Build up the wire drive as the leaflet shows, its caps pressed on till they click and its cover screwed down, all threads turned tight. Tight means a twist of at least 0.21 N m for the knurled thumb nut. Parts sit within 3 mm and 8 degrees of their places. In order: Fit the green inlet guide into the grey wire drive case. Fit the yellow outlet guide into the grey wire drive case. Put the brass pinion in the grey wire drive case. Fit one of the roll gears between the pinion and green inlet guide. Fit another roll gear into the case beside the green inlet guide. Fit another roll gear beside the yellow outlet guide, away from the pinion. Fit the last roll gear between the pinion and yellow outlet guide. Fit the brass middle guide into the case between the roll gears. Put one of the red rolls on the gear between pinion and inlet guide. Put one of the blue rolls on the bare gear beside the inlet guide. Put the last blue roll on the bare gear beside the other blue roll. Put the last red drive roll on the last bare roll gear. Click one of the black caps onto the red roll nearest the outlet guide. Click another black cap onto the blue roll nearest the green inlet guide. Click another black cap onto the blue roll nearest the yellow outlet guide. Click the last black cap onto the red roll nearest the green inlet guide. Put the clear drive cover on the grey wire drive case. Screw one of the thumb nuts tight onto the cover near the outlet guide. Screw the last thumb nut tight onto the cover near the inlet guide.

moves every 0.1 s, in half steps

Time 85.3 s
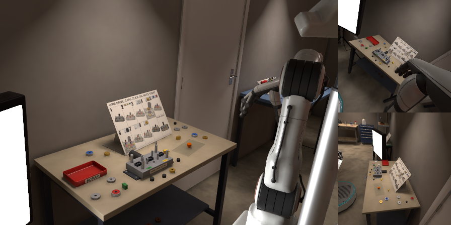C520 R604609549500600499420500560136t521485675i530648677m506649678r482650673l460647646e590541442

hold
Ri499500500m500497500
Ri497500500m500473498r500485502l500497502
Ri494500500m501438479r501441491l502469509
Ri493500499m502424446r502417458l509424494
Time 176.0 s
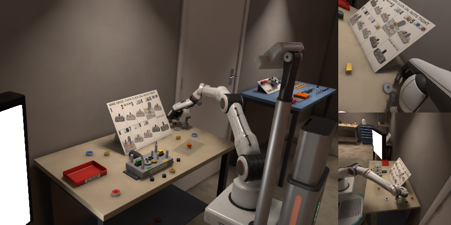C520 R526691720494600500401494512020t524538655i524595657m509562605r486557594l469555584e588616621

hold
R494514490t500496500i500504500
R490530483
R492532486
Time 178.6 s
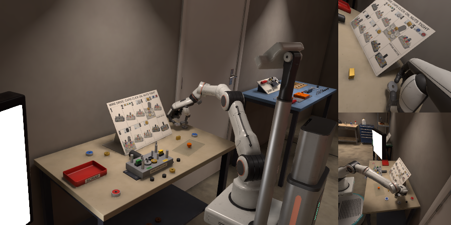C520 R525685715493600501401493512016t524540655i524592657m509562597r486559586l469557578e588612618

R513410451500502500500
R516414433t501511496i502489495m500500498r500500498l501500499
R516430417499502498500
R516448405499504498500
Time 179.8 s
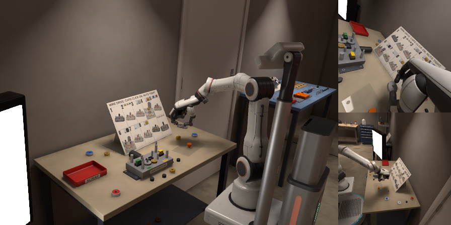C520 R526666653494600502402494519017t524540655i524592657m509563590r486561580l468559573e601579561

R465498396497504499500
R460498399
R452498401497502499500
R445498402498502501500
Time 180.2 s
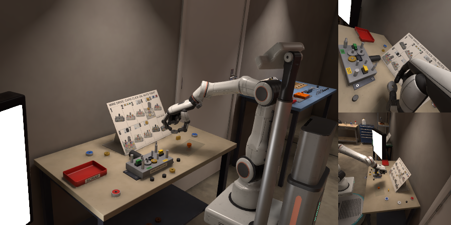C520 R517666631495600501403495522017t524540655i524592657m509563590r486561580l468560572e608579546

R441498407498504501500
R437496407
R432496415498502501500
R429498418498502501500
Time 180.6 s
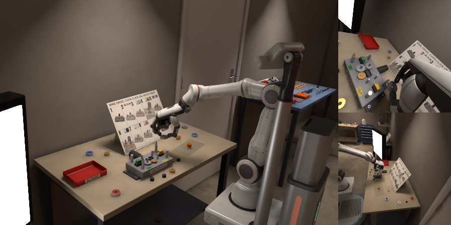C520 R502666612496600501403496525017t524540655i524592657m509563590r486561580l468560572e614580542

R433510428499502503500
R440530440
R458544460
R477544481
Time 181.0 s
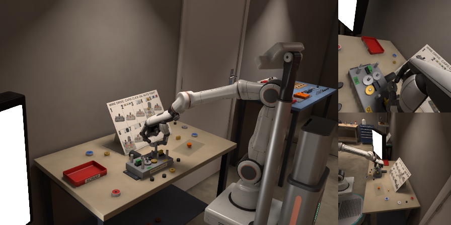C520 R491672601496600502403496525017t524540655i524592657m509563590r486561580l468560572e612579546

R492532493
hold
hold
hold
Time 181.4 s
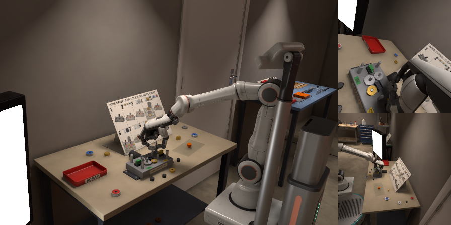C520 R490676600495600501403495525016t524540655i524592657m509563590r486561580l468560572e611579547

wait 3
R501500502
hold
R501500502
hold
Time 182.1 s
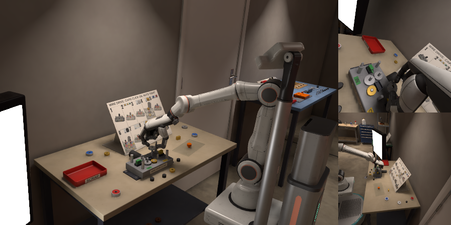C520 R490676601495600501403495525016t524540655i524592657m509563590r486561580l468560572e611579547

hold
R503504501505502501500
R503508501511502503500
R503510501510500501500
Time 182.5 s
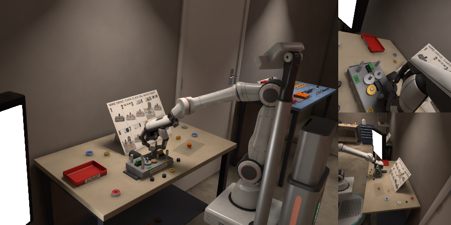C520 R490677601494600506404492526016t524540655i524592657m509563590r486561580l468560572e612579547

R503508501
R503508501
R502508499
R500510500496500500500
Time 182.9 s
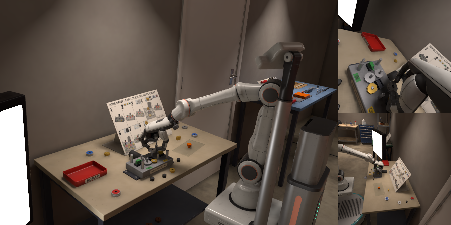C520 R491679601494600507404492525016t524540655i524592658m509563590r486561580l468560572e612579547

R501512502493500500500
hold
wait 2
Rt500508497i501491496
Rt500501500i500499500
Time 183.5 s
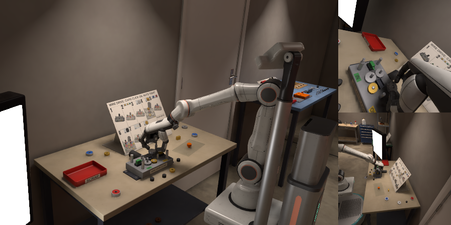C520 R491681601494600504404493526017t524540655i524592658m509563590r486561580l468560572e610579548

Rt500499500i500501500
Rt500498500i500502500
Rt500497500i500504500m500500501r500500501l500500501
Rt500499500m500499507r500498506l500500504
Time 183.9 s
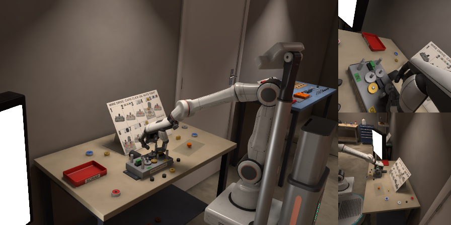C520 R490680601494600504404493526018t524539655i524593658m509563590r486561580l468560572e610579548

hold
Rt500499500i500500499m500499505r500498504l500499502
R503490501l501499501
R503474505r500500501
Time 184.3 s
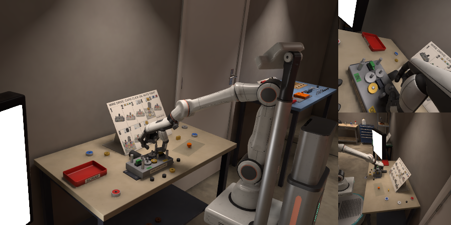C520 R491680601494600504404494526019t524538655i524595657m509562597r486558586l468559576e610579548

R511466526m500500502r500500502l501498503
R522470557m500500505r500500503l501498504
R531484581t500501500m500500506r500500503l501498504
R536494594499498498500m499500505r500500503l501498504
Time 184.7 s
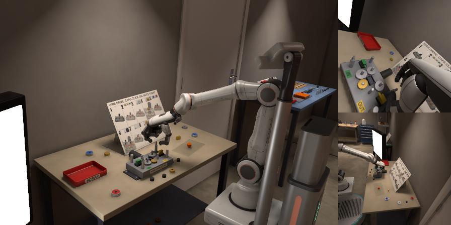C520 R494674612494600504404493525020t524538655i524595657m509562601r486558589l469556580e610579547

R540500601m499500504r500500503l501499503
R539500602500498500500r500500503l501500503
R539500602500496500500r500500503
R538500601r500499502
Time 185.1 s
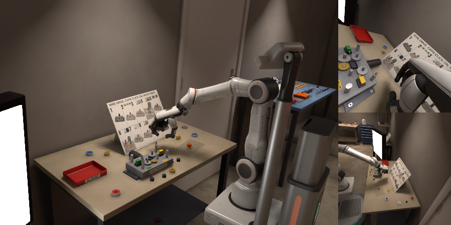C520 R503674633494600502403493523019t524538655i524595657m508562605r486558593l470555584e602579554

R539500602502496499500
R540500601502496499500
R540500601
R538500601502498499500
